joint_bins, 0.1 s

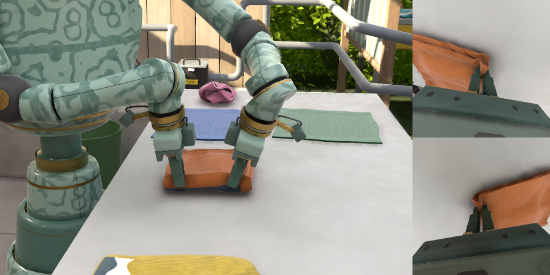R joints 32 -11 -49 78 162 117 143, 384 102 831, -3 20 -98, -77 62 15, 7. L joints 52 27 -58 73 109 -119 -55, 450 188 833, -32 -13 -94, 72 -68 -16, 8. Torso joints 375. Base. Camera 1251 -426 1269, -78 53 -33, 56 83 0

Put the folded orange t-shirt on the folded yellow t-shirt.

129 125 131 132 118 140 121 16 130 131 128 135 132 126 133 10 128 128 128 128
